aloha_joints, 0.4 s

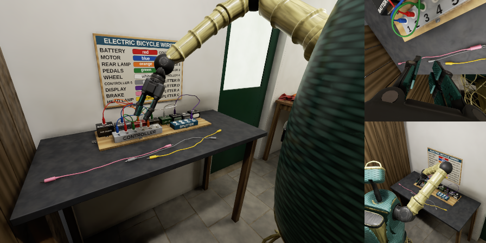R joints 130 30 35 112 -38 -26 95, 716 -54 174, 11 49 -87, -85 -40 -33, 30. Torso joints 658. Base. Camera 194 378 408, 54 -75 -37, -80 -59 3
[2.269, 0.528, 0.608, 1.948, -0.659, -0.455, 1.659, 0.27, 0.658, 0.000, 0.000, 0.000]

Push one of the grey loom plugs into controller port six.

[2.149, 0.620, 0.692, 1.991, -0.542, -0.307, 1.700, 0.27, 0.658, 0.000, 0.000, 0.000]
